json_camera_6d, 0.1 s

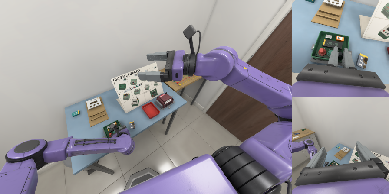R 3 -110 345, -93 -8 35, 27 -80 53, 94. L -187 218 654, -43 -5 90, 83 -42 37, 18. Base. Head -19 48. Camera 695, 0 -67 -74
{"right": {"position": [0.003, -0.110, 0.345], "rotation": [-0.238, -0.594, -0.768, 0.274, -0.800, 0.534], "gripper": 0.094}, "left": {"position": [-0.187, 0.218, 0.654], "rotation": [-0.357, -0.908, -0.221, 0.829, -0.417, 0.374], "gripper": 0.018}, "base": [0.000, 0.000, 0.000], "head": [-0.332, 0.837]}

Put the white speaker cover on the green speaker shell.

{"right": {"position": [0.003, -0.110, 0.345], "rotation": [-0.238, -0.594, -0.768, 0.274, -0.800, 0.534], "gripper": 0.094}, "left": {"position": [-0.187, 0.213, 0.648], "rotation": [-0.358, -0.908, -0.219, 0.829, -0.416, 0.373], "gripper": 0.027}, "base": [0.000, 0.000, 0.000], "head": [-0.332, 0.837]}
